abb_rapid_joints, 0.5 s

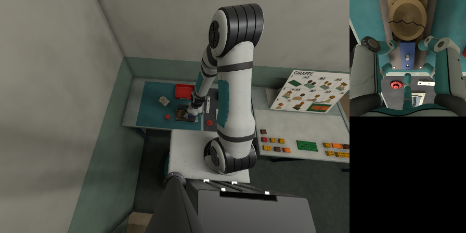R joints -15 41 136 0 3 70, 374 86 822, 0 0 -100, 57 -82 0, 76, tips 0 -46 147, 44 -14 146, 27 37 147, -27 37 147, -44 -14 146. Torso joints 769. Base. Camera -1 192 1689, 37 2 -93, 7 -100 0
MoveAbsJ [-15.2,41.1,135.7,0.5,3.1,69.7], vmax, fine, tool0;
g_MoveTo 75.7;
Set_thumb [0.0,-46.0,146.6];
Set_index [43.8,-13.9,146.2];
Set_middle [26.6,36.9,146.7];
Set_ring [-27.0,37.3,146.8];
Set_little [-43.5,-14.1,146.5];
Set_torso [768.5];
Set_base [0.0,0.0,0.0];

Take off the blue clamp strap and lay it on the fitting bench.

MoveAbsJ [-15.2,41.4,135.4,0.4,3.0,69.6], vmax, fine, tool0;
g_MoveTo 52.9;
Set_thumb [0.0,-33.8,146.6];
Set_index [32.2,-11.0,146.5];
Set_middle [19.7,26.2,146.7];
Set_ring [-19.0,26.6,146.8];
Set_little [-31.8,-10.4,146.5];
